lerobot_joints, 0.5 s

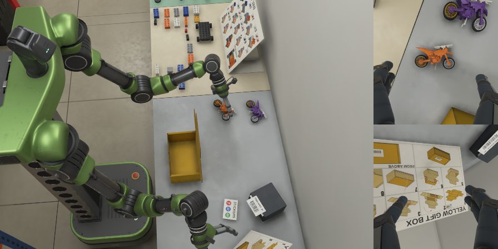R joints 21 20 116 -40 -105 -78, 578 -485 1038, 61 -26 -75, 57 80 20, 114, tips 0 -66 146, 12 65 147, -12 65 147. L joints 6 28 86 36 -94 110, 669 225 904, 12 5 -99, 35 -94 -1, 126, tips 0 87 138, 12 -86 139, -12 -86 139. Torso joints 598. Base. Camera 462 -739 2419, 1 49 -87, 100 -7 -3
{"right_j1.pos": 20.7, "right_j2.pos": 19.8, "right_j3.pos": 116.3, "right_j4.pos": -40.5, "right_j5.pos": -105.4, "right_j6.pos": -78.5, "right_grip.pos": 90, "right_thumb_x.pos": 0.0, "right_thumb_y.pos": -66.2, "right_thumb_z.pos": 145.6, "right_index_x.pos": 11.5, "right_index_y.pos": 64.9, "right_index_z.pos": 146.8, "right_middle_x.pos": -11.5, "right_middle_y.pos": 65.0, "right_middle_z.pos": 146.8, "left_j1.pos": 6.2, "left_j2.pos": 27.8, "left_j3.pos": 85.7, "left_j4.pos": 36.4, "left_j5.pos": -94.0, "left_j6.pos": 110.3, "left_grip.pos": 100, "left_thumb_x.pos": 0.0, "left_thumb_y.pos": 86.6, "left_thumb_z.pos": 138.5, "left_index_x.pos": 11.5, "left_index_y.pos": -85.9, "left_index_z.pos": 139.5, "left_middle_x.pos": -11.5, "left_middle_y.pos": -85.6, "left_middle_z.pos": 139.4, "t1.pos": 597.8, "forward.pos": 0.0, "left.pos": 0.0, "turn_left.pos": 0.0}

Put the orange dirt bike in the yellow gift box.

{"right_j1.pos": 20.7, "right_j2.pos": 19.8, "right_j3.pos": 116.3, "right_j4.pos": -40.5, "right_j5.pos": -105.4, "right_j6.pos": -78.4, "right_grip.pos": 91, "right_thumb_x.pos": 0.0, "right_thumb_y.pos": -65.8, "right_thumb_z.pos": 145.5, "right_index_x.pos": 11.5, "right_index_y.pos": 64.6, "right_index_z.pos": 146.7, "right_middle_x.pos": -11.5, "right_middle_y.pos": 64.6, "right_middle_z.pos": 146.7, "left_j1.pos": 6.8, "left_j2.pos": 25.3, "left_j3.pos": 79.4, "left_j4.pos": 36.8, "left_j5.pos": -86.5, "left_j6.pos": 105.2, "left_grip.pos": 100, "left_thumb_x.pos": 0.0, "left_thumb_y.pos": 87.2, "left_thumb_z.pos": 138.2, "left_index_x.pos": 11.5, "left_index_y.pos": -86.2, "left_index_z.pos": 139.4, "left_middle_x.pos": -11.5, "left_middle_y.pos": -86.2, "left_middle_z.pos": 139.4, "t1.pos": 597.8, "forward.pos": 0.0, "left.pos": 0.0, "turn_left.pos": 0.0}
